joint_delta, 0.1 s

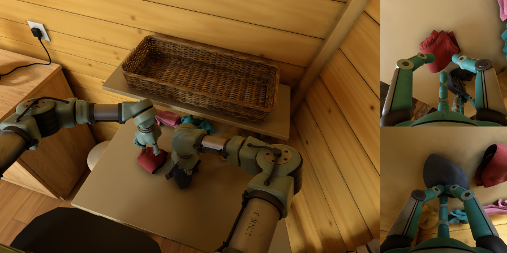R joints 88 21 -115 95 98 -74 57, 518 -89 93, 12 0 -99, 73 68 9, 3, tips 0 -7 147, 7 6 148, -11 5 147. L joints 74 18 -88 84 -143 100 27, 557 65 111, 12 1 -99, 98 -14 12, 40, tips 0 28 146, 24 -14 146, -24 -14 146. Torso joints 393. Base. Camera 118 -174 874, 60 13 -79, 29 -95 7

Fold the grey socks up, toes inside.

R487496510456500506434511t500518490i477485483m524487485 Lt500500500i501500500m500500500 B500500500
